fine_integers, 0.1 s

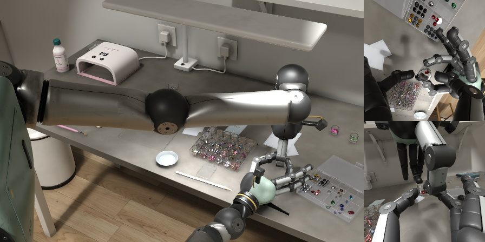R 709 226 84, 81 57 18, 58 -81 -5, 18, tips 0 -19 145, 23 78 145, 0 17 146, -23 78 145. L 714 229 95, 0 -1 -100, -53 -85 0, 36, tips 0 28 129, 23 -103 129, 0 -26 131, -23 -102 129. Camera 283 -529 860, 17 78 -60, 97 -24 -4
70879,22551,8351,-16786,-4797,-19717,1782,0,-1889,14472,2303,7804,14543,0,1663,14641,-2303,7805,14542,71424,22936,9518,30132,-8694,17,3570,0,2771,12949,2303,-10283,12889,0,-2570,13065,-2303,-10247,12922

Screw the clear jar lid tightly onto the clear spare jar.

70880,22541,8351,-16788,-4802,-19717,285,0,-922,14132,2303,7794,14551,0,402,14230,-2303,7795,14549,71392,22993,9529,30130,-8706,24,3520,0,2665,12945,2303,-10325,12843,0,-2466,13082,-2303,-10205,13025
